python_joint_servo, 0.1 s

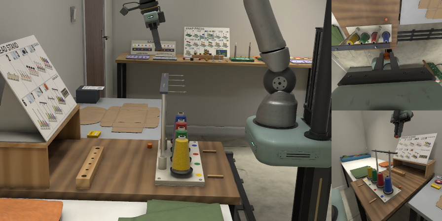R joints 13 16 21 84 -4 95 6, 483 24 1183, -25 -1 -97, 3 -100 0, 17. Torso joints 518. Camera 442 1478 1353, 1 -96 -27, -100 -1 2
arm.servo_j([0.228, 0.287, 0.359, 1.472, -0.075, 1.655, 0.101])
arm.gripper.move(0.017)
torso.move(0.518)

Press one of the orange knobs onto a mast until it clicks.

arm.servo_j([0.187, 0.263, 0.376, 1.458, -0.055, 1.694, 0.157])
arm.gripper.move(0.009)
